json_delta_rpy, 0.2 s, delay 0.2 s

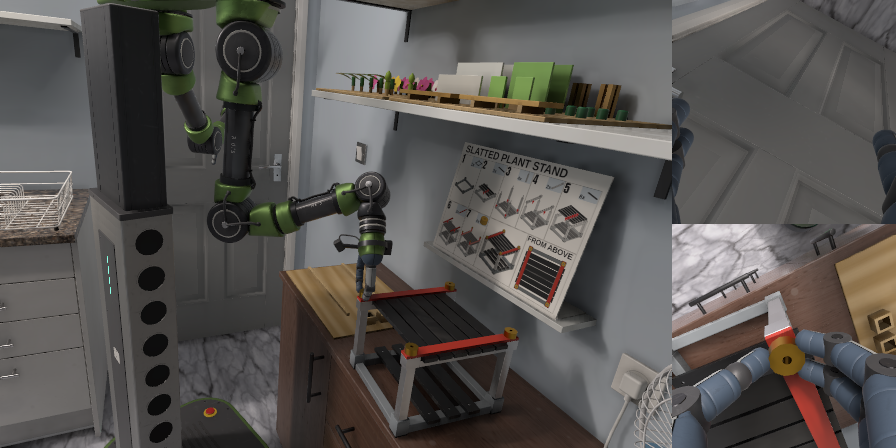R 244 -479 1011, 5 7 -100, 62 78 9, 17, tips 0 -17 144, 12 17 146, -12 16 146. L 532 686 1110, 33 34 -88, -94 6 -33, 126, tips 0 75 145, 12 -74 147, -12 -74 147. Base. Camera -440 -1066 1471, 66 68 -32, 73 -67 8

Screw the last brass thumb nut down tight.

{"right": {"position": {"x": 0.1, "y": 1.1, "z": -0.6}, "rotation": {"roll": 0.0, "pitch": -0.3, "yaw": 0.2}, "grip": 0.19, "thumb": {"thumb_x": 0.0, "thumb_y": -3.7, "thumb_z": 0.1}, "index": {"index_x": 0.0, "index_y": 3.1, "index_z": 0.2}, "middle": {"middle_x": 0.0, "middle_y": 3.1, "middle_z": 0.2}}}
